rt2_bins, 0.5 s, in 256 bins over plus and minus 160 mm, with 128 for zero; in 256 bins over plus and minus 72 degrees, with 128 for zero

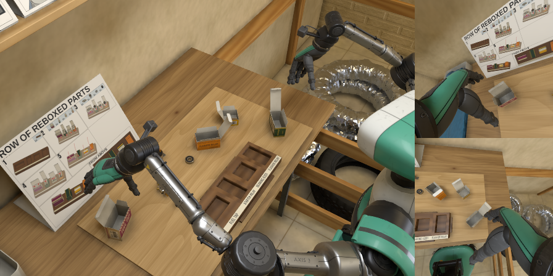R 464 -284 1097, -24 46 -86, 79 -42 -45, 96, tips 15 -12 123, 21 106 124, 4 106 125, -13 107 122, -28 104 102. L 693 369 1090, 0 -1 -100, -95 -32 1, 96, tips 15 12 123, 21 -106 124, 4 -106 125, -13 -107 122, -28 -104 102. Base. Camera 119 802 2009, 37 -57 -73, -83 -55 0

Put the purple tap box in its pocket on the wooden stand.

0 137 165 121 103 122 115 0 128 128 128 128 128 128 128 128 128 128 128 128 128 128 128 128 128 128 128 128 128 0 128 128 128 128 128 128 128 128 128 128 128 128 128 128 128 128 128 128
